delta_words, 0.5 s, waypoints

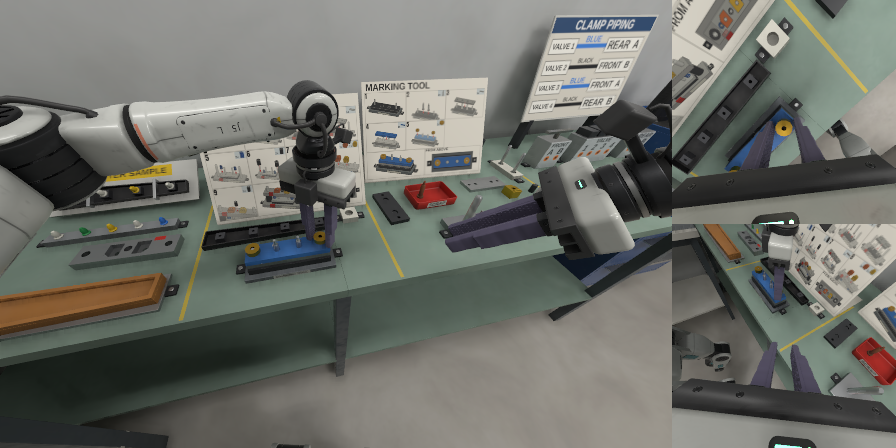R 200 271 250, -59 74 32, 47 0 88, 25. L -34 360 332, 0 100 0, 90 0 -44, 37. Base. Head 2 44. Camera 429, 0 70 72, 100 0 0

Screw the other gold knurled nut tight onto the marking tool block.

R right 0 tipaway 0 L right 0 ccw 62 B500500500 E498500
